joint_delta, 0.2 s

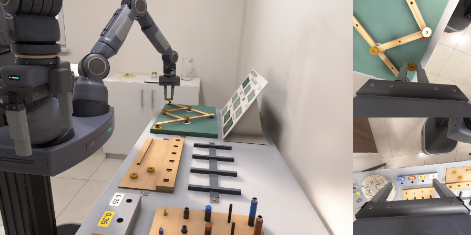R joints 16 -10 -15 113 -21 67 -25, 268 -420 256, 0 0 -100, 0 100 0, 110. L joints 38 26 -18 95 -6 45 57, 319 557 90, 0 -1 -100, -96 -29 0, 24. Torso joints 531. Base. Camera 543 -799 430, -12 94 -31, 99 14 4

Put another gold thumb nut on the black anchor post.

R500500500500500500500500 L546540491406541542503476 B500500500
